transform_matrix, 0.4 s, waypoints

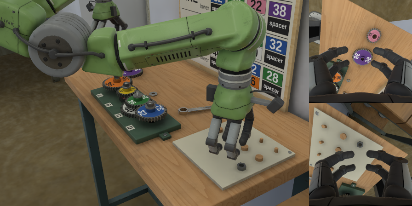R 473 -431 51, 0 1 -100, -87 -50 0, 25, tips 18 -20 130, 18 21 131, -18 20 130, -18 -20 131. L 479 239 106, 0 0 -100, 93 36 0, 55, tips 18 35 135, 18 -36 135, -18 -35 135, -18 35 135. Base. Camera 92 -864 466, 39 79 -47, 88 -47 -7
right matrix: 0.500 -0.866 -0.004 0.473 -0.866 -0.500 0.009 -0.431 -0.010 -0.001 -1.000 0.051; gripper: 0.025; thumb: 0.018 -0.020 0.130; index: 0.018 0.021 0.131; middle: -0.018 0.020 0.130; ring: -0.018 -0.020 0.131
left matrix: -0.364 0.931 0.001 0.479 0.931 0.364 0.002 0.239 0.001 0.002 -1.000 0.106; gripper: 0.055; thumb: 0.018 0.035 0.135; index: 0.018 -0.036 0.135; middle: -0.018 -0.035 0.135; ring: -0.018 0.035 0.135
base: 0.000 0.000 0.000

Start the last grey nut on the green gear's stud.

right matrix: 0.573 -0.819 -0.001 0.475 -0.819 -0.573 0.002 -0.439 -0.002 0.000 -1.000 0.035; index: 0.018 0.020 0.130; ring: -0.018 -0.020 0.130
left matrix: -0.364 0.931 0.002 0.479 0.931 0.364 0.000 0.239 0.000 0.002 -1.000 0.106; index: 0.018 -0.036 0.136
